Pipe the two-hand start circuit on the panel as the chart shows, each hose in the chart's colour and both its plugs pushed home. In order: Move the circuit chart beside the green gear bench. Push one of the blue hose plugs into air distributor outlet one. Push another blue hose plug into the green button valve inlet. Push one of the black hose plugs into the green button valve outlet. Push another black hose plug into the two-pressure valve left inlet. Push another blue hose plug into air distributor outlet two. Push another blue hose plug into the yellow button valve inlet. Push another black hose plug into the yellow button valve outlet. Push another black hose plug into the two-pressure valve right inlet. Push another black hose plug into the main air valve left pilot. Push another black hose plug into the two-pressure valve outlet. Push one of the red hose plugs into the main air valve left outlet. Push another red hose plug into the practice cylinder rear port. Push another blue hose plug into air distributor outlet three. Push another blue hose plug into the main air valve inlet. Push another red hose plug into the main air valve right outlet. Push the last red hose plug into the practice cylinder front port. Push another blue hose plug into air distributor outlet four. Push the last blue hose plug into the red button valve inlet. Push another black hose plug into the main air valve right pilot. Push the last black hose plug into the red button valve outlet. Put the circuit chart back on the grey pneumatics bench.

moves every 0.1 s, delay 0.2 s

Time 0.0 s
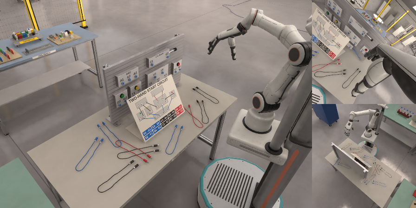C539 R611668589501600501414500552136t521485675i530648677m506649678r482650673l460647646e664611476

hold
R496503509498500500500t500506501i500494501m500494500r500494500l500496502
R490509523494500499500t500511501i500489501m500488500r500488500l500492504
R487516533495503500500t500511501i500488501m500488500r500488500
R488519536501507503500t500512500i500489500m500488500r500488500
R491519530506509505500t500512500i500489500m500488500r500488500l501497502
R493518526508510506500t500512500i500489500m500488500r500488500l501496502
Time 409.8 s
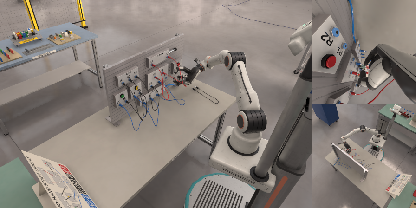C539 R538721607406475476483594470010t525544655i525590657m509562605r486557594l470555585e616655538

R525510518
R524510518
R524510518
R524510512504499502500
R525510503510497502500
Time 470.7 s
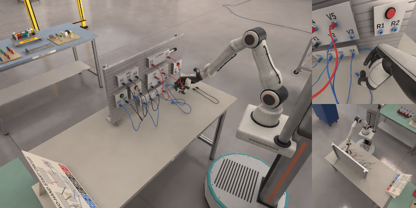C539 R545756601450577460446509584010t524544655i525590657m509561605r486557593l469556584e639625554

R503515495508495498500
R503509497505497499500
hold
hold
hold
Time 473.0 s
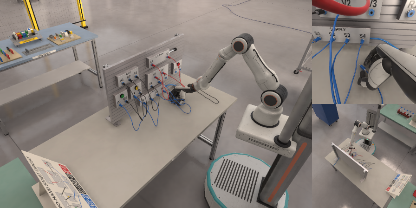C539 R537775593456584468441500581011t525544655i525590657m509562605r486557593l469556584e627634555

Ri501495500
Ri501495500
Rt499503500i500495500
Rt499503500i500495500
Rt499501499i500498499
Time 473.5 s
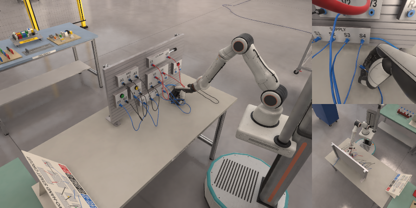C539 R537775593456584468441500581001t525549655i526582657m509562605r486557593l469556584e627635555

Rt500504497i501495496m500500497r500500497l501500497
Rt501508495i502492494m500500495r500500496
Rt501509496i502492495r500500496l501501496
R501497499t501507498i501493497m500500495r500500496l501501496
R501493500t500503500i500496499m500500496r500500496
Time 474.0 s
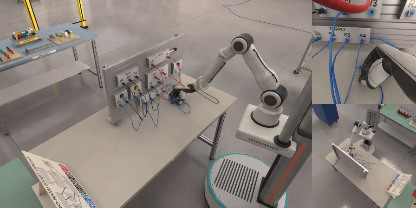C539 R537776593456584468441500581000t525551653i526579655m509562602r486557591l470556582e627635555

R501487500t501502500i500497499m500500496r500501496l501501497
R501481500m500500496r500501496l500501497
R500482500t501504499i501496498m500500496r499501496l500501497
Rt501505499i501494498m500500496r499501496l500501497
Rt500504499i500496498m500501496r499501496l500501497
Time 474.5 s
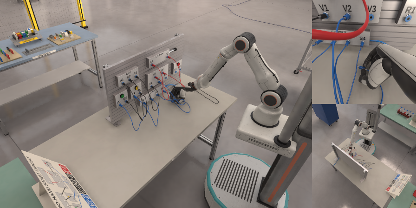C539 R537770593456584468441500581000t525551654i526579656m509562595r486558584l470558576e630630553

Rt501504499
R501498499m500502498r500502498l500501498
R505497502m500501498
R512496508
R518489515497502502500
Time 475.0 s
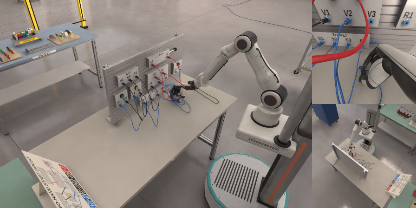C539 R537769593456584468441500581000t524551654i526579656m509563590r486559580l469559573e630630552

R522476518493506504500
R523469518488509505500i501495498r499501500
R522471516485511505500t501506497i501494497
R519480514482512504500t501507497i501493497
R514488512480512503500t501508496i501492496
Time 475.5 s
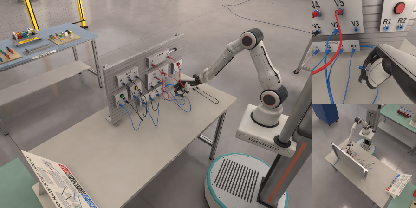C539 R546758602448577463449507586000t525551654i526579657m509564588r486560580l469560572e641624553

R509494511480512502500
R507497509480513501500t502509496i502491495
R506495509480513500500
R505492508482513499500t502510496i502490495
R506488508484513499500
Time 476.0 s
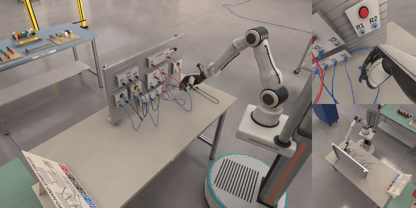C539 R552752607434559453470538588000t524552654i526578657m509564588r485561580l469560572e645624556

R507484508485513498500
R508483507486513498500
R507482506487513497500
R507483505487513497500
R505484506488513497500
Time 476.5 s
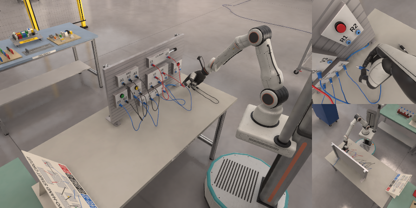C539 R554745612424546455493563578000t524552654i526578657m509564588r485561580l469560572e649621553

R504485505488514497500
R503485504488515496500
R503486504488515496500
R503485504489515497500
R502485505491514497500
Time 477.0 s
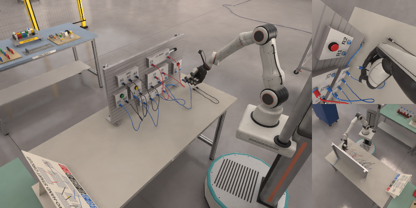C539 R556737615416542466514577562000t524552654i526578657m509564588r485561580l469560572e651618548

R499486507493513497500
R493491509495509498500
R487496512
R485499514
R486499513
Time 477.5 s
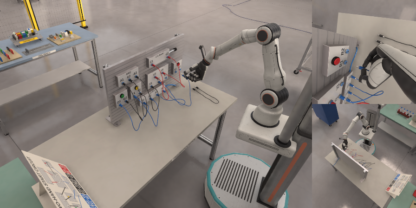C539 R555730621411542482532585543000t524552654i526578657m509564588r485561580l469560572e651616546

R490498509t503509497i502492496r500501499
Rt503507497i501493496
R500499500i501493497
Rt502504498i500495497
Ri501495498
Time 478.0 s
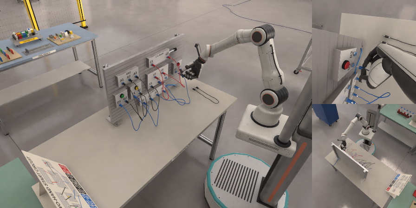C539 R549730626411543481532585543000t525552654i527579657m509564588r486561579l469560572e648619549

hold
hold
R499498501
R497498503
R496499503
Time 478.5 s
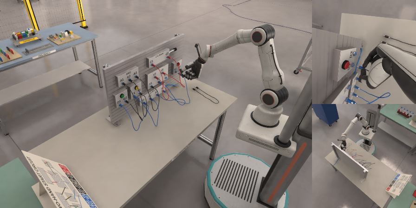C539 R549730626411542481531585543000t526552654i526578657m509564588r486561579l469560572e648619549

R497499503
R498498503
R499498502
R498499502
R498499502
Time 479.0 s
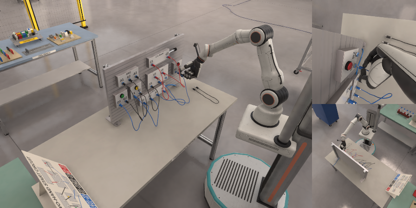C539 R547730628411542481531585543000t526552654i526578657m509564588r486561579l469560572e647620550

hold
Ri501495497
Rt501506498i501494497
Rt501507497i501493496
Rt501508497i501492496
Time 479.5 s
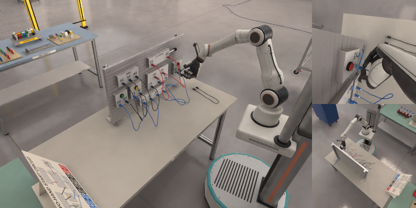C539 R547730628411542481531585543000t525552654i526578657m509564588r486561579l469560572e647621551

Rt501507497i501493496
Rt501506498i501494497
Rt501505498i501495497
Ri501494497m500500501l500499501
Rt502510496i502490495m500500502r500500501l501499501
Rt503514494i503486492
R500499500t503516493i503484491
Rt503518491i504483489m500500499r500500499
R499498500i504482489
hold
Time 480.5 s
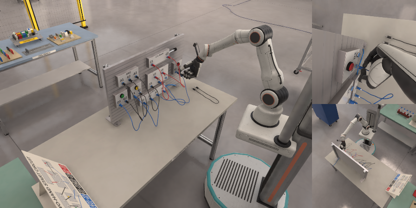C539 R547730629411542481531585543000t525552655i526578657m509564590r486561580l469559573e647621551

hold
R500498501l500501500
R499498501
hold
hold
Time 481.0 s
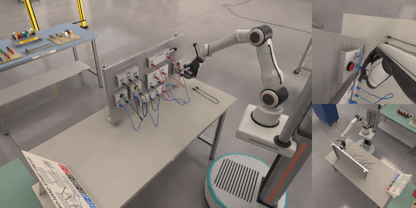C539 R546730629411542481532585543000t525552654i526578657m509564589r486561580l469559573e647621551

R500498500
hold
R499498501
R497498503
R495498505
R494498506
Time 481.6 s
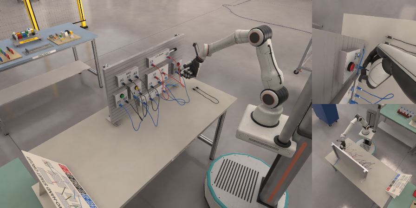C539 R546730629411542481532585543000t525552654i526578657m509564589r486561579l469560572e646621551

R492498507
R493498506
Rt505518491
hold
hold
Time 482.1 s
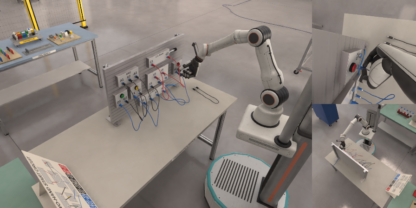C539 R545730630411543481532585543000t522553654i526579657m509564589r486561579l469560572e645622553

R494498506
R492498507
hold
hold
hold
R493498506
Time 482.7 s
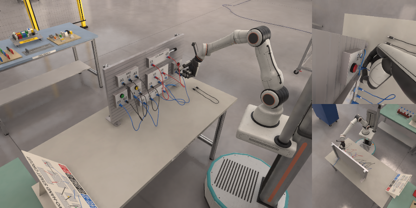C539 R544730631411543481532585543000t520553653i526578657m509564589r486561579l469560572e645622553

R492498507
hold
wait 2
R497499503
R500499500
R500499499
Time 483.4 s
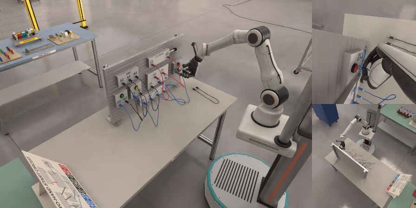C539 R544730631411543481532585543000t519553653i526578657m509564589r486561579l469560572e645623553

R500499500
hold
hold
R501499499
hold
hold
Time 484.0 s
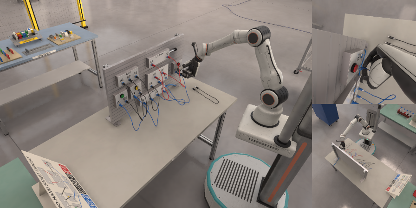C539 R544730631411543481532585543000t520553654i526578657m509563589r486561579l469560572e645622553

hold
Rt503511495i502488494
Rt500502499i500498499
Rt500499500i500501500
Rt500498500i500502500
R500500499t501498500i500502500
Rt501498500i500503500
Rt502495500i499507499m500499505r500499502l501498503
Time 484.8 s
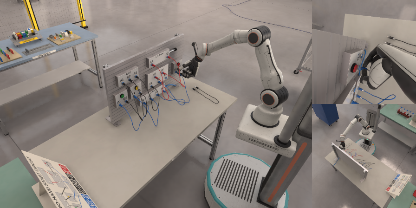C539 R544730631411542481531585543000t520551654i526580657m509563589r486561579l469560572e645622553

Rt502494500i499505499m500498510r500499505l500498504
Rt503495501m500497511r500498505l501497508
Rt502500501m500500509r500498509l501499505
R503498498t501503501m500501506
R508498493m500500503r500501505l501500502
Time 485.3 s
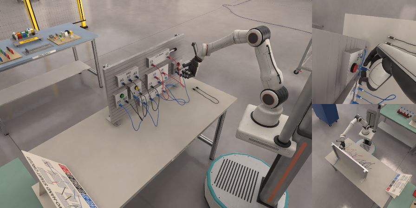C539 R544730631411542481531585543008t524544654i525586657m509561599r486559585l469557578e645622553

R510499491m500500503r500500503l500500502
R507499494r500500503l500500502
R502499498l500500502
Rr500499502
Rt500504500i500496500l501499502
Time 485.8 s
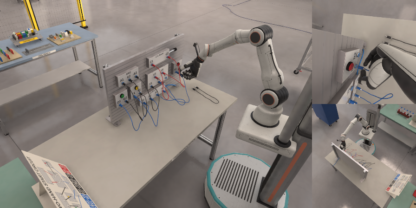C539 R547730628411542482531585543005t524547655i525587657m509561605r486558593l469557582e647620551

Rt500505500i500495500
hold
Rt500503500i501495500
Rt500503500i501495500
R501499499t500498500i501495500
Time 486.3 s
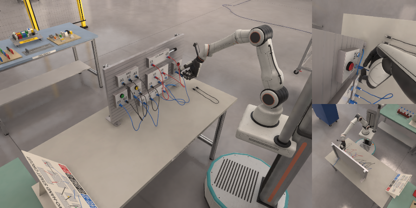C539 R547730628411542481531585543000t524552655i525583657m509561605r486557594l470556584e647620551

Rt500501499i500498499r500500499
Rt501503497i500497497m500501498r500500498l500500499
Rt501506498i500497498m500501497r500501496l500500498
Ri501496498m500500497l500500497
Rt501506498m500500497r500501497
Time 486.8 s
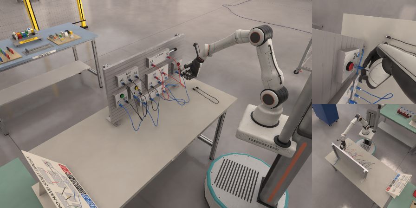C539 R547730628411542481531585543000t524552655i526579656m509562604r486557593l470556584e647620551

Ri501495498m500500497r500500497l501501498
Rt501506497i501494498m500500497l501501498
Rt501507497i501494497
Rt501508496i501493496m500500498r499501498l500500499
hold
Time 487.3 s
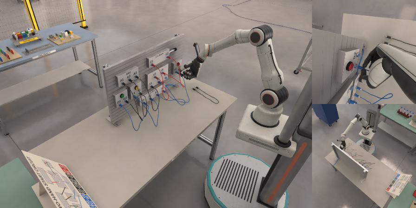C539 R547730628411542481531585543000t524553655i526579657m509562599r486558588l470557579e647620551

hold
Rt502510496i502491496m500500498r500500499l501500498
hold
Rt502511495i502490495r500500498l501501498
R500499500
Rt502512494i502489494m500500499r500501498
hold
Rt502513493i502488493m500500498l500500499
hold
Rt502515492i502487492m500501498r500501498l500500499
R499499500
R498499502
R496499504t503516491i503485492m500500499l501501499
R494498506
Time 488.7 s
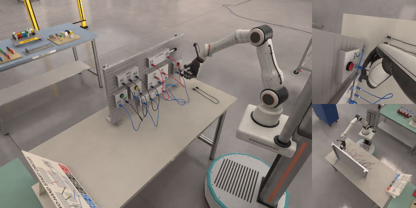C539 R547730628411542481531585543000t524553655i526579657m510563593r486560583l469558576e647620551

R492498507t504517491i503485491m500500498r499501498l500501499
hold
Rt506518491i504483490l500500499
hold
Rt506519490i504482489m500501499r500500499l501500499
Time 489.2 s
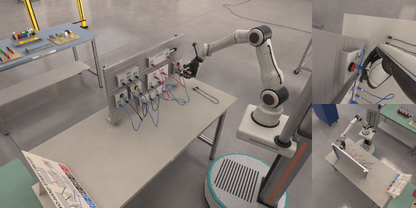C539 R545730630411543481532585543000t521553654i526579657m510563591r485561581l469559574e646622552

hold
R499499501
R501499499m500500499r500501499l500501499
R502499498
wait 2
Rt503512494i502489494
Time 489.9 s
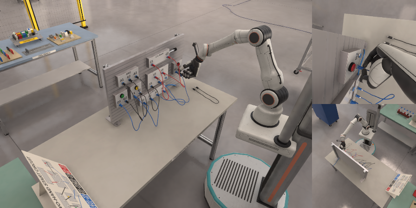C539 R545730630411542482531585543000t522553655i526579657m510564590r486561580l469560573e646621552

Rt500502499i500498499
Rt500499500i500501500
Rt500498500i500502500
Rt500498500i500503500
Rt500497500i499503500
Rt501493500i499508500m500499505r500498503l501498503
Rt502493500m499499508r500496505l500498504
Rt502496500m499499508r500495507l501497508
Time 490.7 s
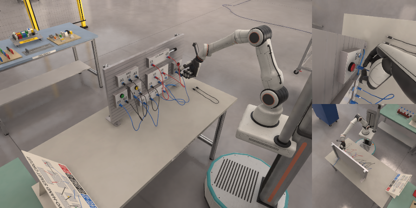C539 R546730629411542481531585543004t522549655i525584657m510564590r486561580l469559573e646621552

Ri500502500m499500508r500499508l500499505
Rt501500500m500499507r500500506l500501504
Rm500499505r500501505l501500502
Rm500500503l501500502
Rm500500502r500500503
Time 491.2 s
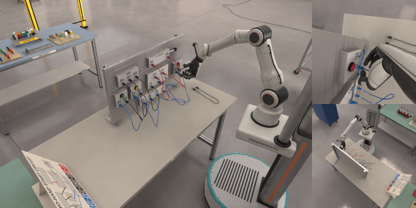C539 R546730629411542481531585543010t524544655i525589657m509562602r486557590l469557581e646621552

Rl500499502
hold
R501498499
Rl501499501
R504497501
R511493504
R518490503
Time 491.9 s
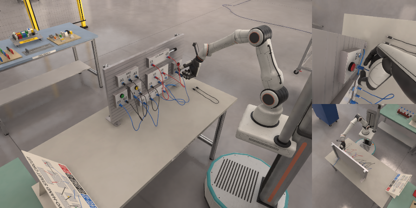C539 R546730629411542481531585543010t524544655i525589657m509561605r486557594l469555584e646621552

R525490498
R530493495501501501500
R535499497505503504500
R537508500510505504500
R535517501515507499500
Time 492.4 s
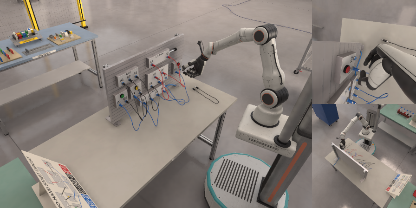C539 R556726630411542482531584544010t524544655i525589657m509561605r486557594l470555584e652617548

R529521501519509492500
R521523500520508488500
R517523499519507486500
R513521500517506487500
R511519500516506489500
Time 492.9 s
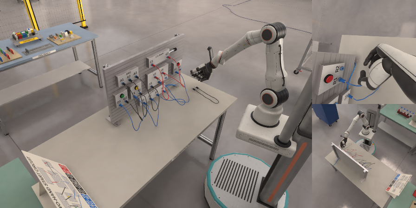C539 R573735632413549505541567562010t524544655i525589657m509561605r486557594l470555584e657613540

R512520499516506489500
R516520497516508487500
R516517496513511487500
R513513495508512487500
R509510495504513487500
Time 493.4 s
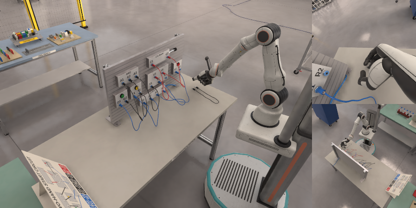C539 R581746633428562531561535572010t524544655i525589657m509561605r486557594l470555584e650615540

R506510495501514488500
R502512495499514488500
R499514495497514488500
R498517495496514490500
R497518496496512491500
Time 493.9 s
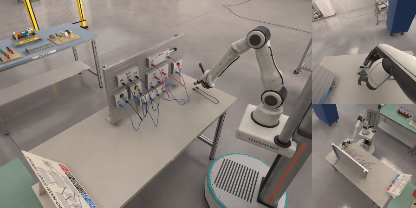C539 R588753632454574550582513556010t524544655i525589657m509561605r486557594l470555584e639620541

R497518496496510492500
R497516496497509493500
R498511496498506495500
R499505498
hold
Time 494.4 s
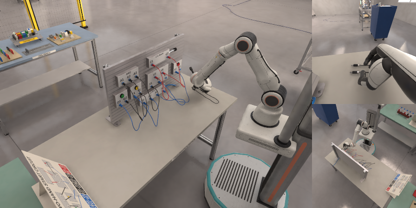C539 R589763629479583552593501537010t524544655i525589657m509561605r486557594l470555584e625630545

hold
hold
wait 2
R500499501
hold
hold
